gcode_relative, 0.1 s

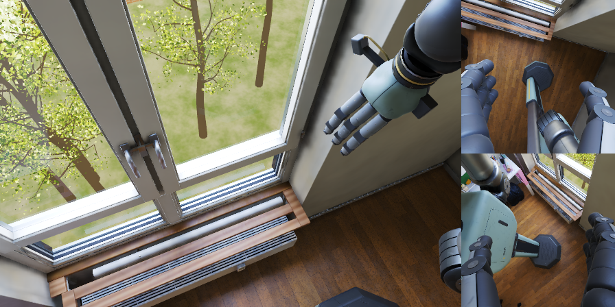R 373 -26 1577, -32 66 -68, 95 19 -26, 126, tips 0 -75 145, 23 74 147, 0 74 147, -23 74 147. L 157 537 1623, 15 8 -98, 82 -57 8, 117, tips 0 69 145, 23 -66 147, 0 -66 147, -23 -66 147. Camera -251 626 2097, 46 19 -87, 39 -92 0

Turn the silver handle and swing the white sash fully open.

T1 G91 G1 X0.7 Y0.3 Z-0.2
T2 G91 G1 X-0.8 Y10.4 Z-4.3 A0.7 B4.1 C-3.2 S100.1
T2 M100 (thumb) 0.0 -1.3 0.0
T2 M100 (index) 0.0 3.5 0.0
T2 M100 (middle) 0.0 3.5 0.0
T2 M100 (ring) 0.0 3.5 0.0
